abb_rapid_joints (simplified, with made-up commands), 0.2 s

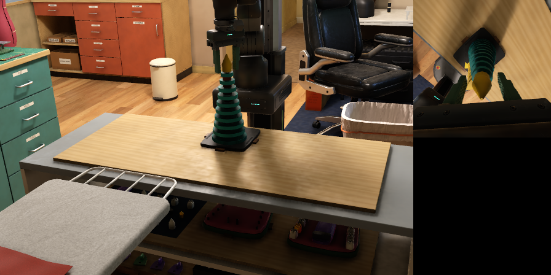R joints -18 24 88 0 68 145, 504 77 266, 0 0 -100, 80 -60 0, 56. Torso joints 498. Base. Camera 1922 642 662, -84 -38 -38, -40 92 -5
MoveAbsJ [-18.1,24.2,87.8,0.1,68.1,144.6], v10, fine, tool0;
g_MoveTo 56.1;
Set_torso [498.2];
Set_base [0.0,0.0,0.0];

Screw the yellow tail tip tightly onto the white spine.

MoveAbsJ [-18.0,24.1,87.8,0.1,68.2,144.8], v10, fine, tool0;
